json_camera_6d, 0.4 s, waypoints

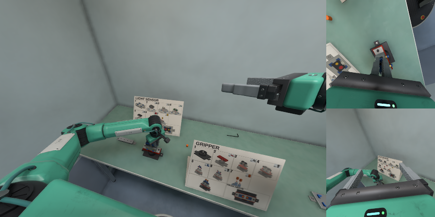R 201 -63 280, -51 -27 82, 86 -24 46, 110. L -46 240 722, -1 76 65, -80 39 -47, 8. Base. Head 15 40. Camera 1637, 0 -77 -64
{"right": {"position": [0.201, -0.063, 0.280], "rotation": [-0.074, -0.933, -0.351, 0.856, -0.240, 0.457], "gripper": 0.110}, "left": {"position": [-0.046, 0.240, 0.722], "rotation": [0.606, 0.517, -0.605, -0.795, 0.389, -0.465], "gripper": 0.008}, "base": [0.000, 0.000, 0.000], "head": [0.267, 0.690]}

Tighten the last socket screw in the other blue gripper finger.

{"right": {"position": [0.201, -0.063, 0.280], "rotation": [-0.075, -0.933, -0.351, 0.856, -0.241, 0.457], "gripper": 0.110}, "left": {"position": [-0.045, 0.239, 0.722], "rotation": [0.692, 0.470, -0.548, -0.722, 0.446, -0.530], "gripper": 0.022}, "base": [0.000, 0.000, 0.000], "head": [0.267, 0.690]}
